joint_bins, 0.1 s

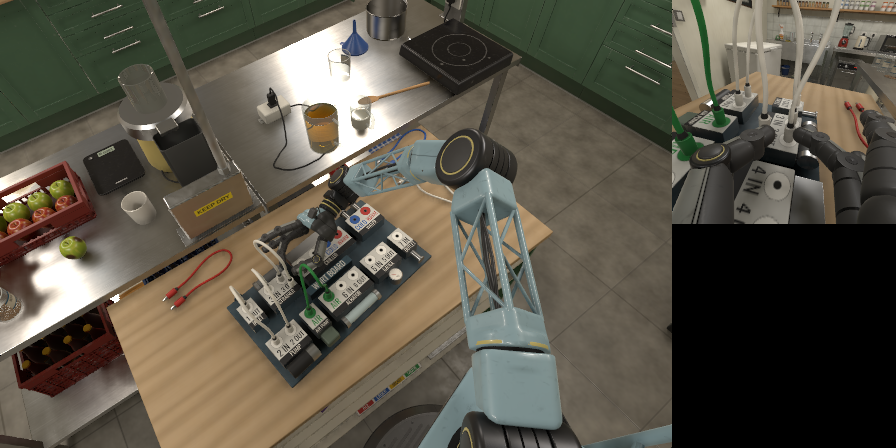R joints 56 81 40 78 18 78 -46, 689 -131 97, -6 96 -26, 100 7 4, 22, tips 0 -23 174, 30 102 173, 0 22 177, -30 103 173. Torso joints 654. Base. Camera 194 151 1087, 40 -38 -83, -76 -65 -7

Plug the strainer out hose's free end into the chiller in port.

137 123 130 143 133 115 124 50 128 127 128 128 131 126 128 128 128 128 132 125 128 128 128 128
